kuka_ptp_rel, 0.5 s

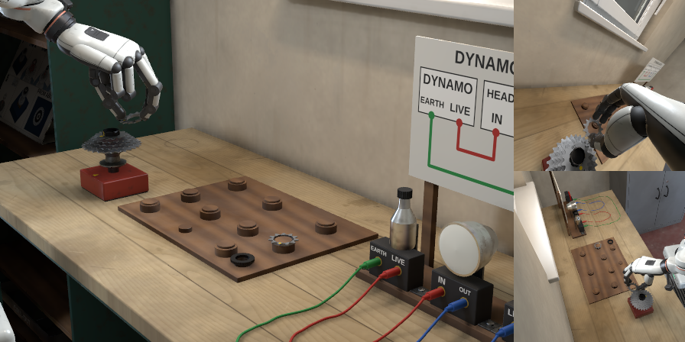R joints -50 -6 113 -74 83 86, 498 256 176, 24 5 -97, 75 -64 16, 33, tips 22 41 176, 34 94 178, 9 97 178, -15 61 79, -31 60 72. Torso joints 361. Camera 16 -1311 581, 41 86 -31, 90 -43 -1

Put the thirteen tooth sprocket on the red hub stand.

PTP_REL {A1 -3.79, A2 2.65, A3 -3.45, A4 2.74, A5 1.18, A6 -14.90}
GRIP(17.6)
